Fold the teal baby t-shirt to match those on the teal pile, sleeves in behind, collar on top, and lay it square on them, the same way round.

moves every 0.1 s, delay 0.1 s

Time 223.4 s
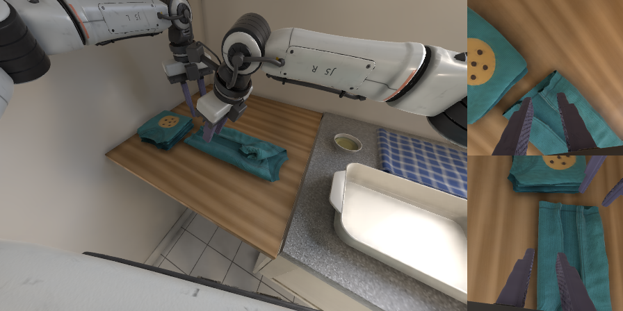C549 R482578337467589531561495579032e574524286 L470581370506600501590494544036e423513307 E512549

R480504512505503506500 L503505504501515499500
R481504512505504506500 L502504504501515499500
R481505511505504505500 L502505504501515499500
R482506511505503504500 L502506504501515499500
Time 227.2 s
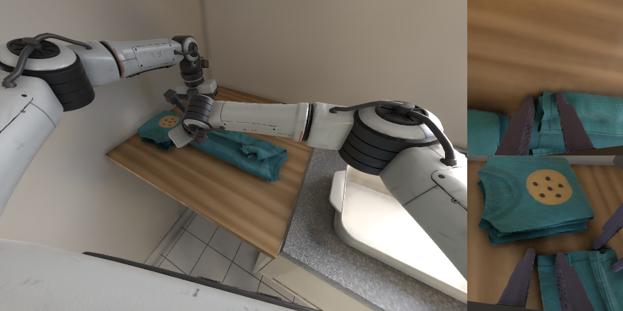C549 R459599353464577553574489566029e552538289 L474600375512599498597488480033e428527312 E512549

R502501502 L504501500
R502501502499500500497 L503501499500500500497
L503501499
R501501501500500500497 L502501500500500500497
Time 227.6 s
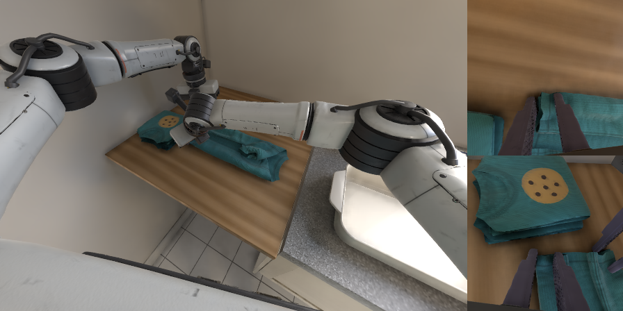C549 R460599354464577553575490566024e552538289 L476601375512599498597488480026e429527312 E512549

hold
R500501501500500500497 L500501500500500500497
hold
R500501500500500500497 L499501501500500500497
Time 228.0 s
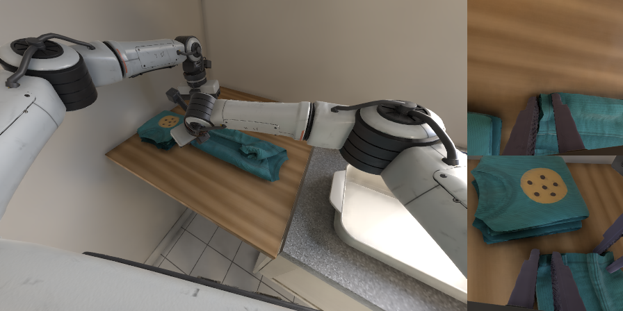C549 R460599355464577553575489566018e552538289 L476601375512599498597488480021e429527312 E512549

hold
R499502500499500500497 L500501500499500500497
hold
R499502500500499500497 L500501500500500500497
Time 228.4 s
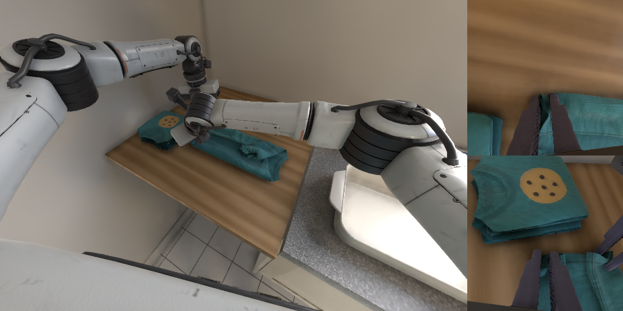C549 R460599355465577553575489565012e552538289 L476600375512599497597487480015e430527312 E512549

hold
R499502499499500500497 L499501501500500500497
hold
L500501501500500501497
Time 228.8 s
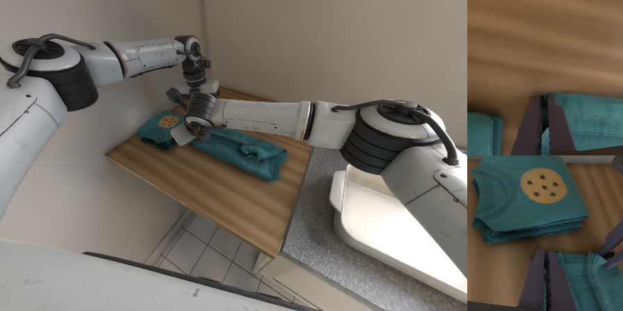C549 R460599355464577553575489566004e552538289 L476600375512599497597487480009e430527312 E512549

hold
hold
R499502500500500500496
R499502500500500500497
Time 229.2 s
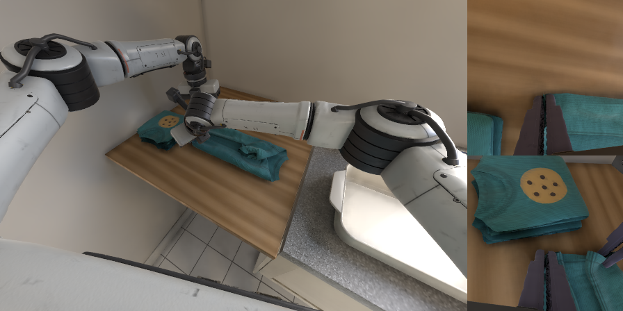C549 R460599355465577553575489566003e552538289 L476600375512599497597488480005e430527312 E512549

L500501500500500500496
R499502500499500500505
hold
R500502500500500500505
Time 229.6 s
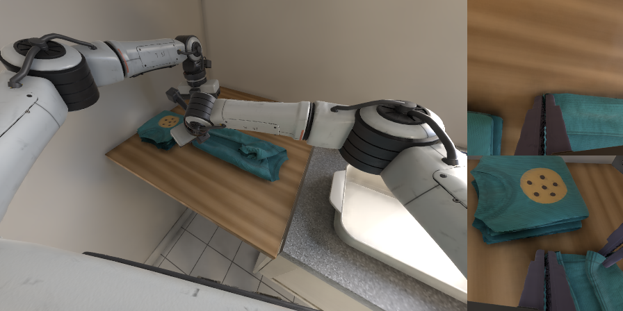C549 R460599355465577553575489565004e552538289 L476600375512599497597488480004e430527312 E512549

hold
L500501501500500500505e496508499
Le496512500
R499502500 L500502500e497512500
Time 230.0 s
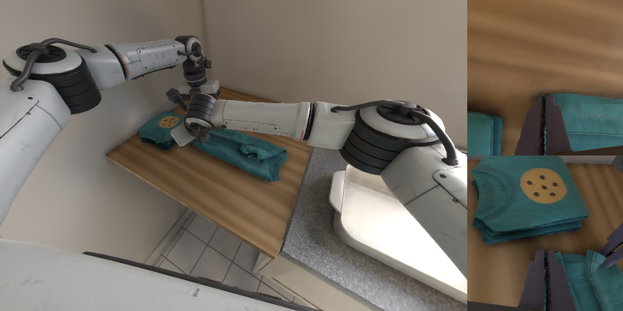C549 R460599355465577553575489565004e552538289 L476601375512599497597488480004e430529312 E512549

L500501500500499500505e497512500
R500500500 L500499500500500500500
R500498499 L501498500
R501495499500499501500 L502495500
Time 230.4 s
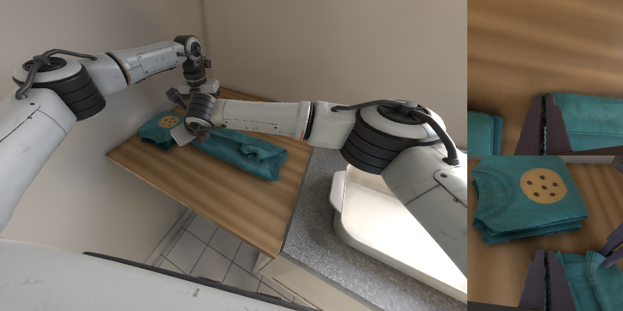C549 R460598354465577553575489565004e552537289 L476600375512599497597488480004e429532312 E512549

R502492499 L503493499501501501500
R502491498 L503492499
R502491498 L502491498500501501500
R503490498500500501500 L503490498500501501500
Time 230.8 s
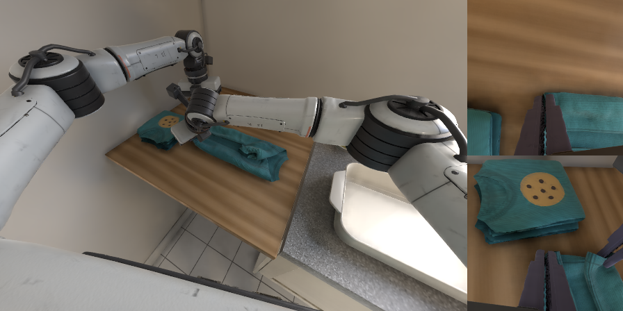C549 R461595354464576553575490566004e555536289 L477597374510599498597489478004e429530312 E512549

R505489497 L505489498
R506488497501500501500 L505488497501501501500
R505487496501499501500 L506488497501501501500
R506486496500499501500 L506487497500501502500
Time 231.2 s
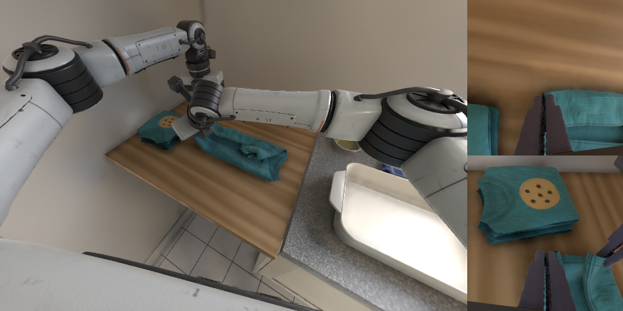C549 R464589352462575554574490566004e559533289 L479591373509600499597491477004e430527312 E512549

R508485496500500502500 L508486496500502502500
R510485495e515489498 L509485494
R510484494501499501500 L510484494501502501500
R512483493501499501500 L511484493501502502500
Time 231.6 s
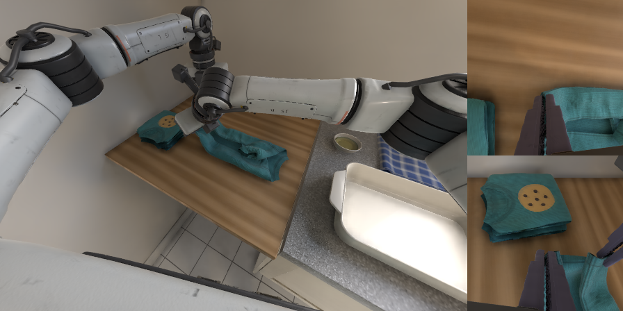C549 R467583350460574554574491566004e563530288 L482585371507600499597493475004e432525312 E512549

R514483492 L513484493500502502500e510487498
R514483492500500502500 L514484492500502502500e511486498
R514484491 L514484492
R516484491501499501500 L515484492501502502500
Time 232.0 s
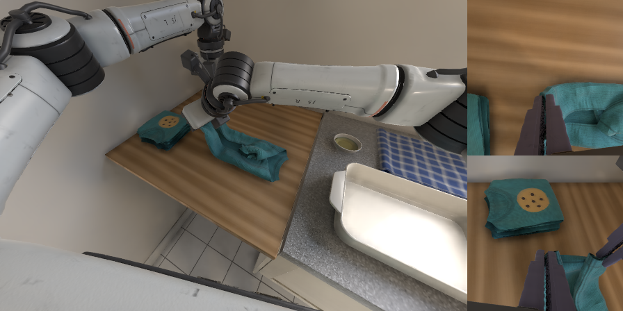C549 R473576347458573555574492567004e571526287 L488578367504600500596496472004e436520311 E512549

R517483491501499502500 L516484491501502502500
R519484490 L518484490501502502500
R520485489500500501500 L519485490500502502500
R520487489500499502500 L519488489500502502500
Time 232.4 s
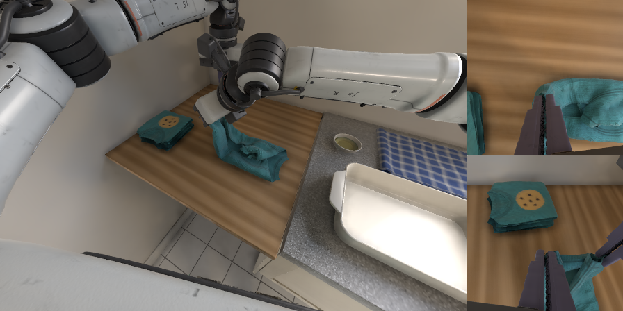C549 R481568342456571555574493567004e581523284 L496571363501600501595500469004e442516310 E512549

R521490488501499502500 L520491488501502502500
R522493488 L522493488501502502500
R523495487500500501500 L523495487501502502500
R523497487500500502500 L523497487501502502500
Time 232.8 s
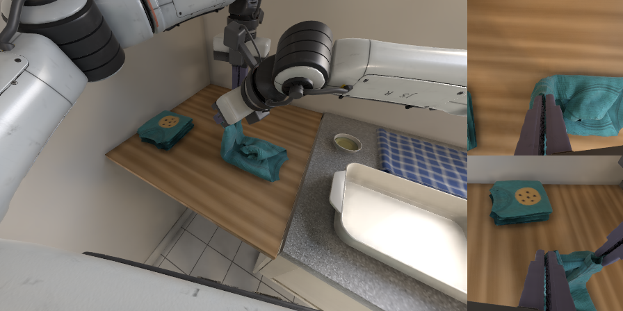C549 R492564336454569556574494568004e595522278 L506567357497600502594504466004e451513308 E512549

R523499487501499502500 L522499488500502502500
R522501488501499502500e525502483 L520501489500502502500
R520503489 L519503489501502501500
R518505490500500501500 L517505490501502501500
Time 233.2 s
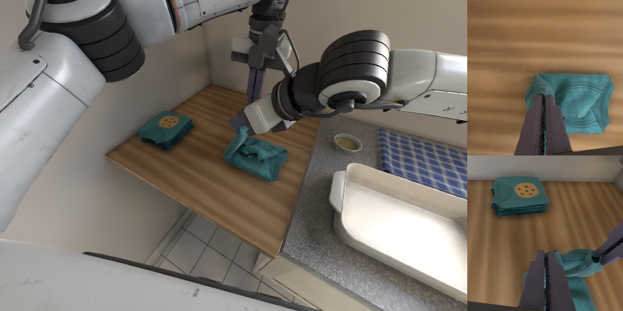C549 R501564331452567557573495568004e604524272 L515567353494600503593506464004e458512307 E512549

R516508491500499502500 L516508491501502502500
R516511491500499502500 L515511492501502502500
R515513491 L515512493501502502500
R514513492501500501500 L513511493501502502500
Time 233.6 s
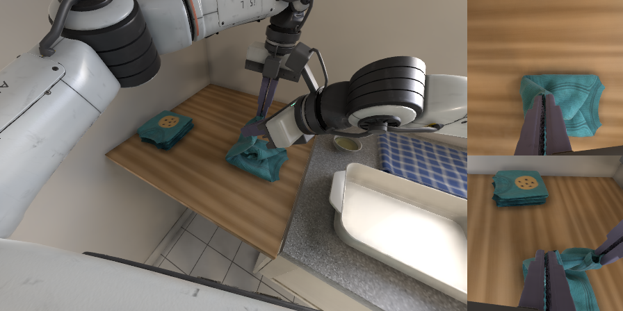C549 R509568326449565557573497569004e614528264 L523571348491600505591510461004e465514305 E512549

R513513493501500502500 L512511493501502502500
R513513493501499502500 L512513493500502502500
R513513493 L512514493500502502500
R512515493500500501500 L511514494501502502500
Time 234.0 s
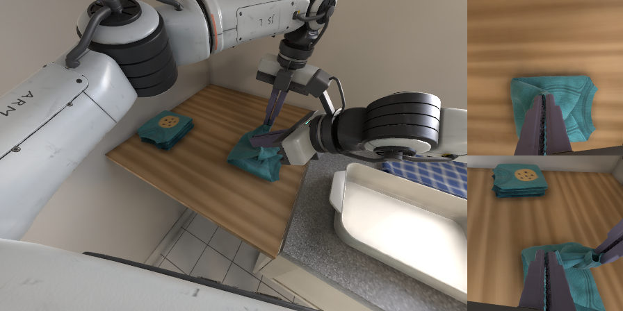C549 R514573323448563557572497569004e619533259 L527576345489599506590513458004e469516304 E512549

R510516493500500502500 L510514494501502501500
R510516494 L510515494501502501500
R509515495501499501500e509508486 L509515495501502502500
R508513496501499502500e507507487 L507513496
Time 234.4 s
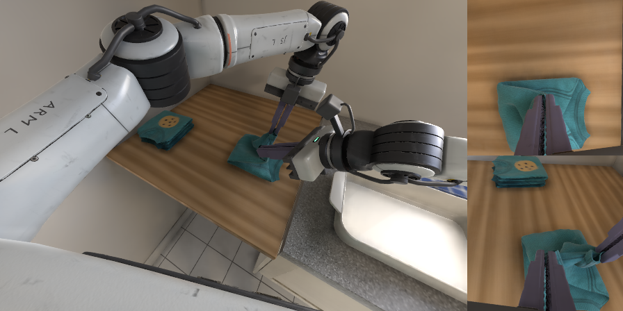C549 R519580321446562558572498569004e624538252 L532583343487599508588515456004e474519303 E512549

R507513496e506506489 L506512497500501501500
R505512497500500501500e504506492 L505511497500502501500
R505510497e505505492 L505509498501502501500
R504509497501500501500e503505493 L504508498501502501500
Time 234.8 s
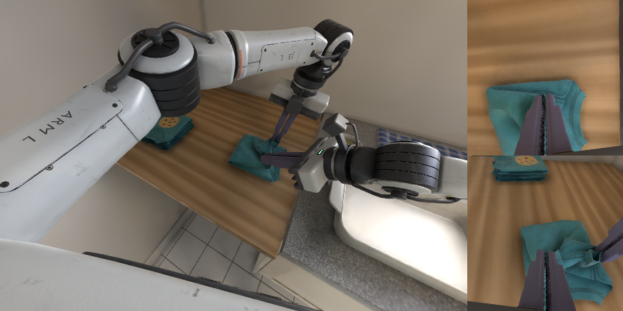C549 R522586319445560558572499570004e627541247 L535588341485598509587518454004e478523302 E512549

R503508498e504506493 L503508498501501502500
R503508498500499501500e502506494 L503508498
R503507499e502504495 L502507499500501501500
R502506499500500501500e502502496 L502505499
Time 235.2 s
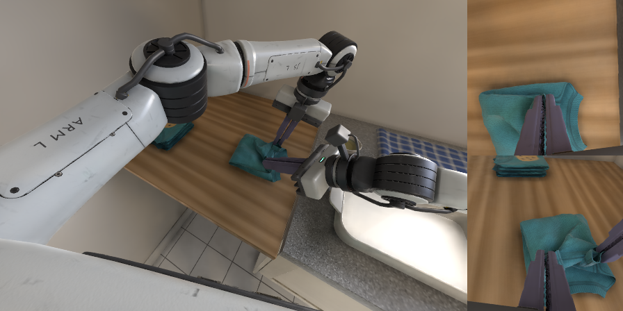C549 R524589318443558558571500570004e628543244 L536592340483598510586520453004e480525301 E512549

R502505499 L502504499500501501500
R501504499 L501504500
R501504499500500501500 L500504500
hold
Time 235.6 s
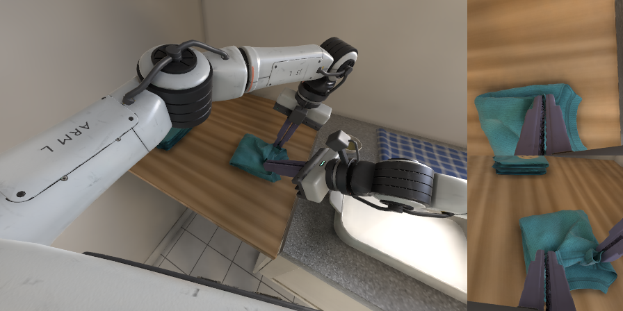C549 R524592318443558558571500570004e628544243 L537594340482598510585520452004e482526300 E512549

hold
hold
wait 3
R499500500 L501500500
R499501500 L502501499
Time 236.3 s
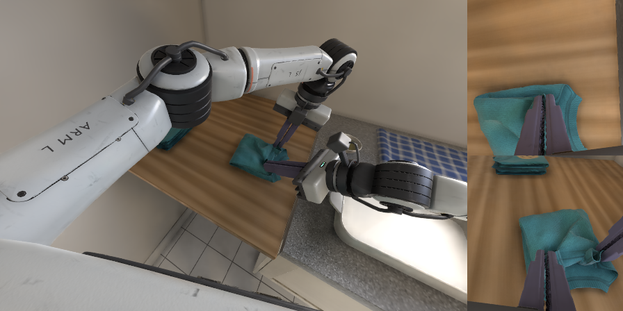C549 R524592318443557558571500570004e628545243 L537594340482598510585520452004e482526300 E512549

R499501500 L502502499500501499500
R498501500 L503502499
R497502501 L503501499499500498500
R498503501 L503501498
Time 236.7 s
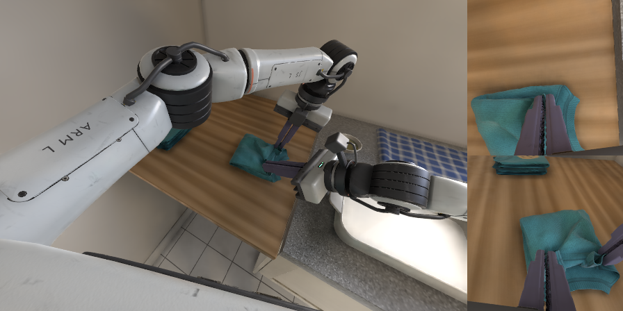C549 R523592318443557558571500570004e628545243 L538595340483598510585519451004e482526300 E512549

R498502500 L503502499499500498500
R498502500 L504502499499500498500
R498502500 L503501499499500498500
R498501500 L503501499499500498500
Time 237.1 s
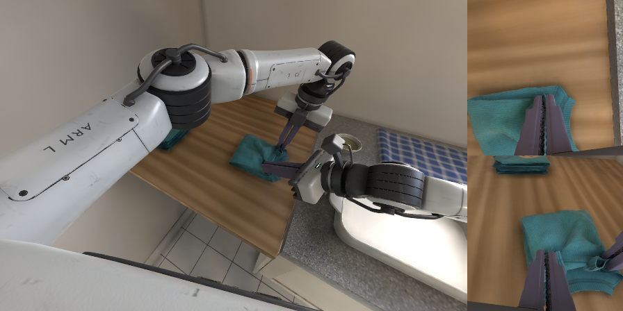C549 R523593318443558558571500570004e627546244 L539595339486599508586516451004e481527300 E512549

R498501500 L502501499
L502501500
L501501500
hold
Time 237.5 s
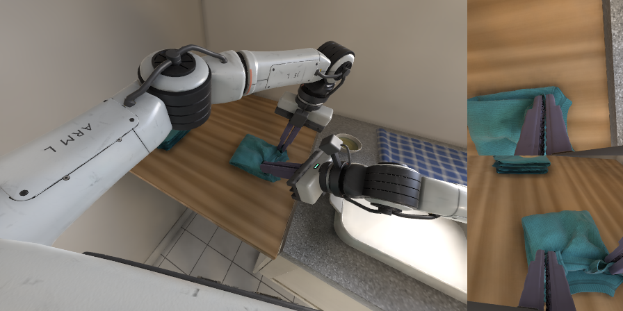C549 R522593318443558558572500570004e627546245 L540596339488599507586514451004e481527300 E512549

hold
hold
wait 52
R500500500500500500529 L500500500499500499536
hold
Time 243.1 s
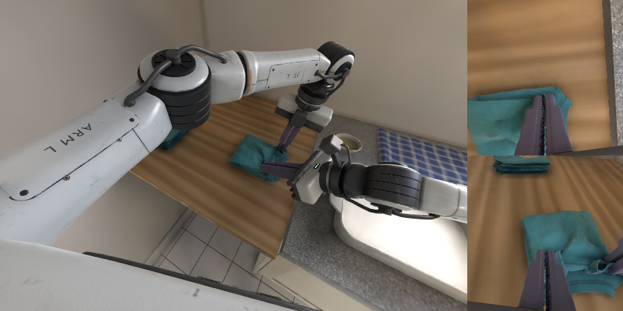C549 R522593318443557558571500570004e627546245 L540596339488599507586514451004e481527300 E512549

L500501500
hold
L501501500
hold
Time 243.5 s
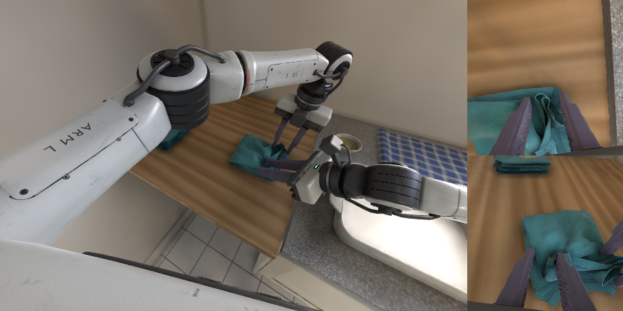C549 R522593318443558558571500570033e627547245 L540596339488599506586513451040e481527301 E512549

R501500500 L500501500
L500501500500500499500
R501500499 L501500499499500498500
R502500498 L502500498498500498500
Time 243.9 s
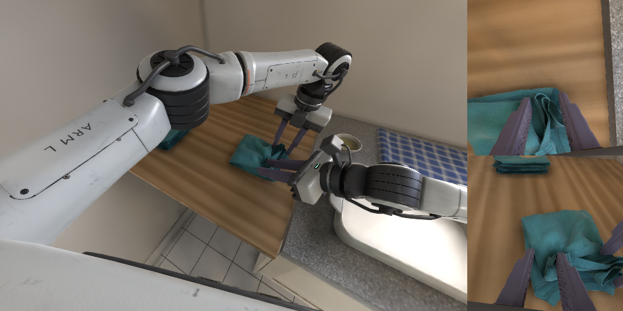C549 R522593318443557558571500570033e627546244 L540596339489599506586512451040e480527301 E512549

R504499497499500499500 L505500497498500497500
R506497497 L508500495498500496500
R506496497499500499500 L510499494498500496500
R506495496 L510499495498500497500
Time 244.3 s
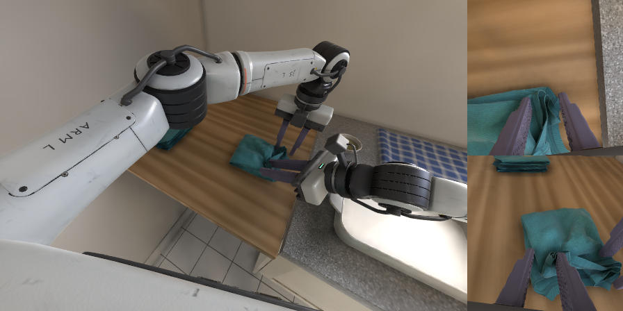C549 R525592316443559558572500570033e629545242 L543596337495600503587506451040e480528301 E512549

R506494496499500499500 L509499495498500497500
R505493497 L508498495498500496500
R502493498498500498500 L504497498
R501492499498500497500 L501495499499499498500
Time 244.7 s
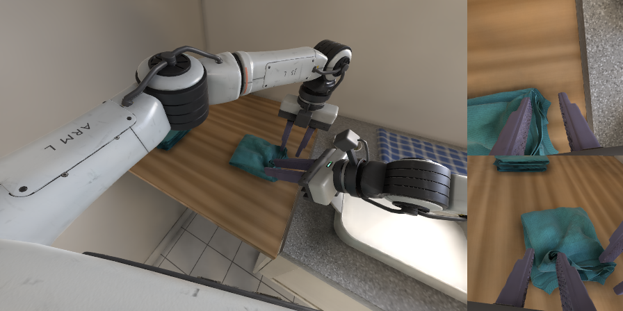C549 R527589315445561557572500570033e629542241 L547595335499600500587501451040e480528301 E512549

R500491500497501497500 L501492500499498498500
R500490500497501498500 L500489501499498498500
R500489500497501498500e498486507 L499486501
R500488499497501497500e497486507 L499485500499499499500e499496501
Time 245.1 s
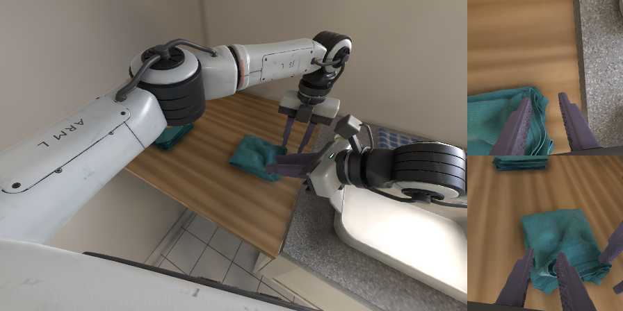C549 R527585315448565555573501569033e628537243 L547591335502600499588498453040e478526302 E512549

R499488500498501497500e497489507 L499484500499499499500e499495500
R499489500498501498500 L498485501499499499500e499493500
R499490500498501498500 L498486501500499499500e497490500
R499491500498500498500 L499488501500499499500e498493500
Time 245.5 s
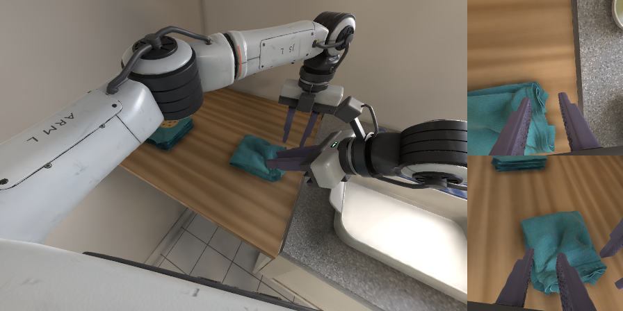C549 R526580315451569553573500568033e627534246 L546585335504600498589496454040e478524302 E512549

R500493500 L499490501
R500494501499500499500 L499492501
hold
R499499500
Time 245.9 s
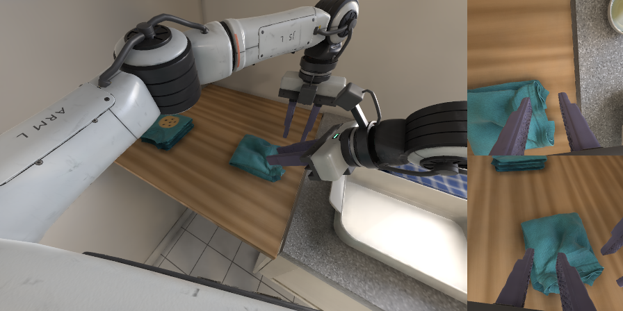C549 R526577315452571552573500568033e626531248 L546580336504600498589495455040e477521302 E512549

L500500500
hold
R500500500500501500515 L499500500500499500504
R498500501 L497500501
R496500502500502499500 L494500503500500499500
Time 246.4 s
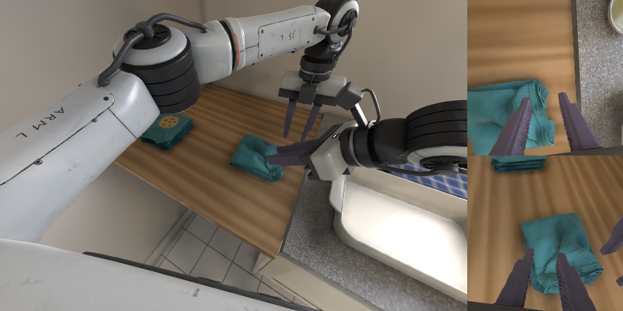C549 R526577315453571552574500567033e626531248 L545580336504600498589495456040e476521302 E512549

R495500503499503499500 L492500505
R493500504499503499500 L490500506499500499500
R492500504499504498500 L488500507
R491501504499505497500 L487500507
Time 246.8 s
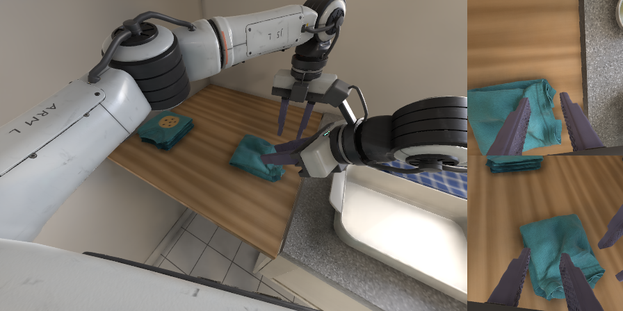C549 R523577317457573553577499563048e622529254 L541580338506600497589494455044e471521305 E512549

R491501505499505497500 L486500508499500499500
R490501505499506498500 L485500509
R489500506499506497500 L485500509499500499500
R489500505499506497500 L484500509499500499500
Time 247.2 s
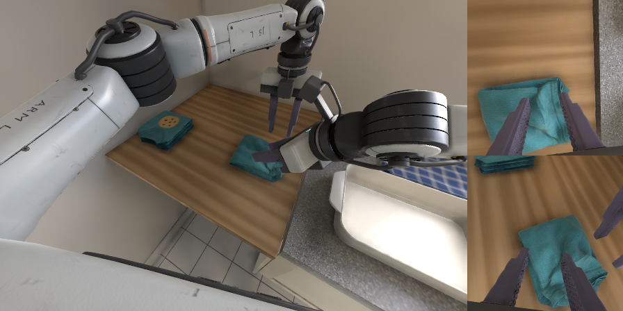C549 R518578319465575555582497556048e615527263 L534580342507600496589492456044e465521307 E512549

R489501506499507497500 L484501509500500498500
R489501506499507497500 L484500509500500498500
R488501506498507496500 L484500509499500499500
R488501505498507496500 L485500508499500499500
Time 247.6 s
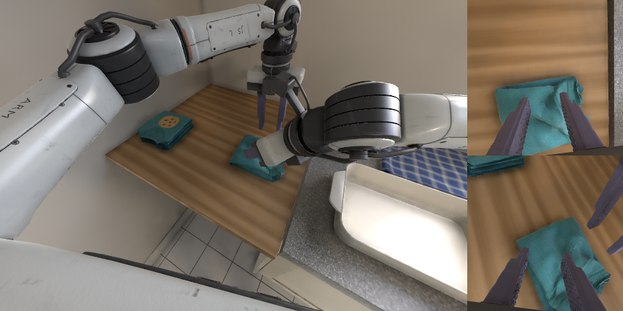C549 R513578322475578557588494547048e604524272 L527580346510599495589489456044e458522310 E512549

R489501505499507497500e475490515 L486500508499500499500
R489501505499507497500 L487500508499500498500
R490501506498507497500 L488500508
R490502506498506497500 L488500507500500499500
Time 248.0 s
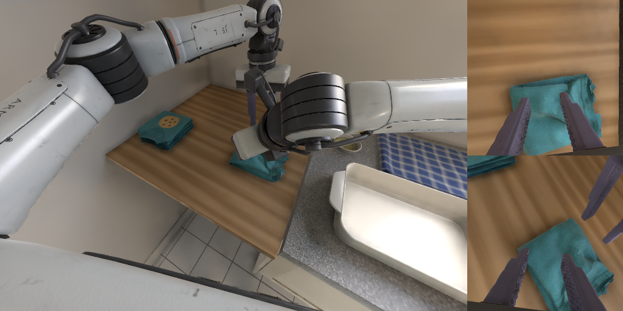C549 R509579324484580557592490539048e596521277 L522580350512599494589487456044e453523311 E512549

R490504505499506497500 L489503506499500499500
R491508504498506496500 L490507505499500498500
R492511504498505497500 L491511505499500498500
R492513504498505498500 L492513505499500498500
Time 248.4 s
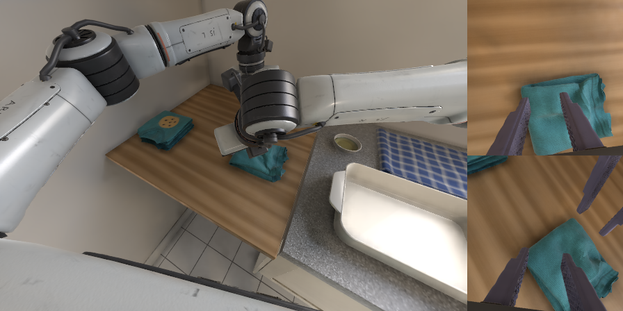C549 R505581326494583556594486530048e585520282 L517583352514599493588484456044e449524312 E512549

R493514504499505498500 L494514504
R494514503499504497500 L494514503499500499500
R495513502499503498500 L495513502499500499500
R496511502499503499500 L496511502500500499500
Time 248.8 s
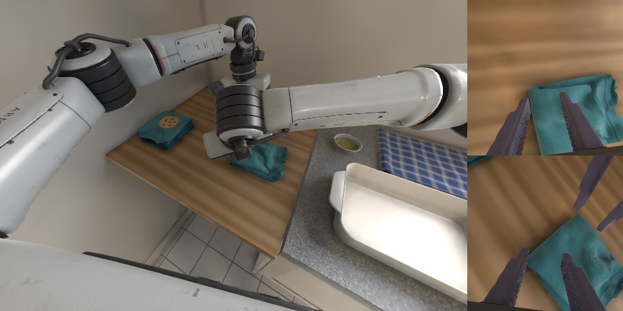C549 R502588328501584554596483524048e575522286 L514589354517598491588481456044e445529312 E512549

R497509502499502499500 L497510502500500499500
R497507501499502499500 L498507502
L499503501
hold
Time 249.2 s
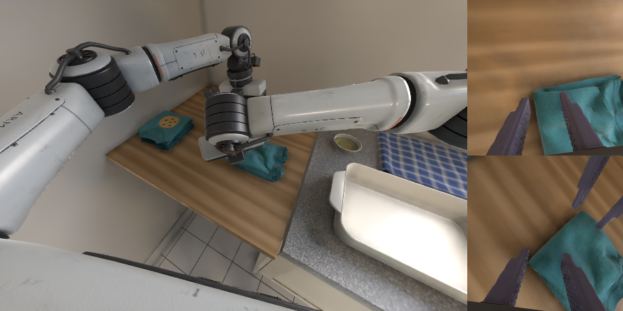C549 R500591328504585553596482521048e572524286 L513592355518598491588480456044e443530313 E512549

hold
L500500500
hold
R500502500 L500501500
R500504500 L500503500
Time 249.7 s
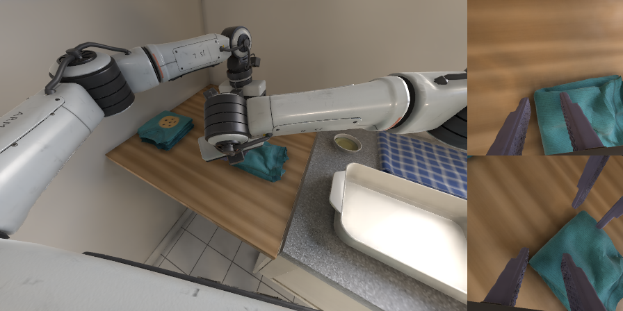C549 R500592328504585553596482521048e572524287 L513593355518598491588480456044e443530313 E512549

R500505500 L500505500
R499506500 L501507499
R499507500 L501507499
R500508499 L500508499
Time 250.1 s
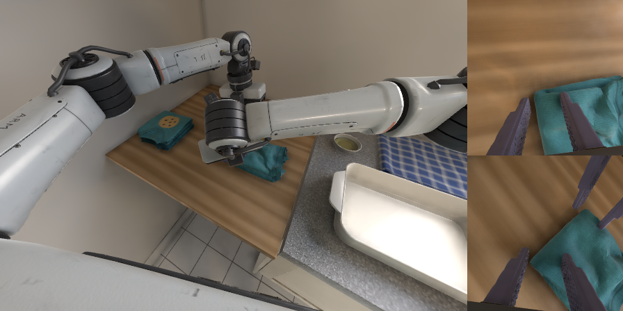C549 R500594328504585553596483521048e571525287 L513595354517598491588480456044e443531313 E512549

R500508499 L500508499
R499508500 L501508500
R499507500 L501507500
R499506499 L500506499
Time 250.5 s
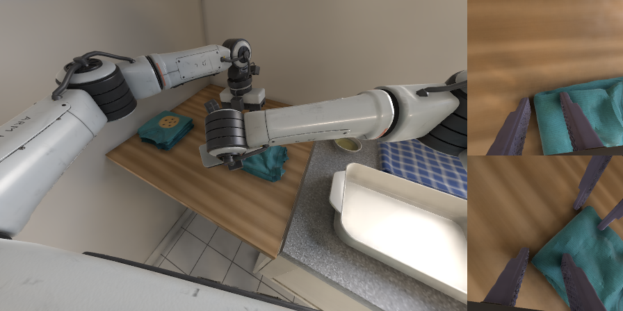C549 R500598328504585553596482521048e571527287 L513599354517598491588480456044e443533313 E512549

R499505499 L500505499
R499504500 L500504500
R500503500
hold
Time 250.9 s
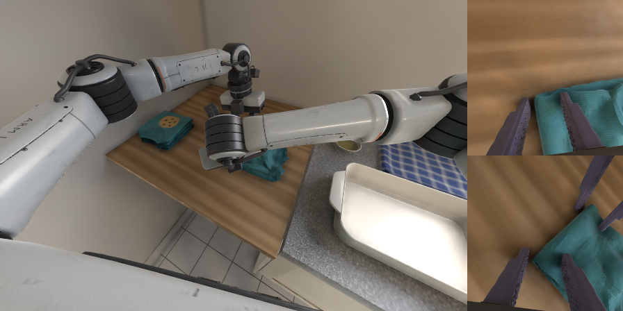C549 R500599328504585553596482521048e571528287 L513600354518598491588480456044e443534313 E512549

hold
R501502501500500499497 L501502500500500500497
R503502501 L503502499
R504502501 L504501499
R505502501 L504501499500500500497
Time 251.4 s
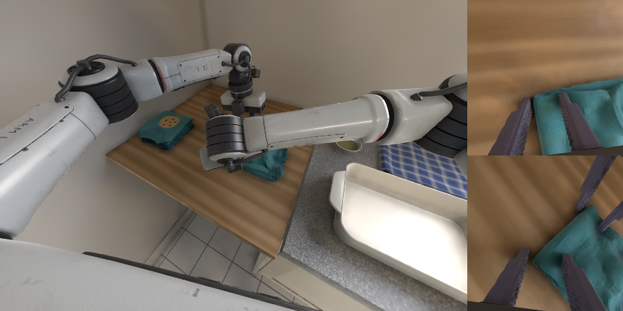C549 R500599328504585553596482521048e571528287 L514600354517598491588481456041e443534313 E512549

R505501501500500500497 L504501498
R506501502 L503500498500500500497
R504500502499500500497 L503500499
R504500501 L503500499500500500497
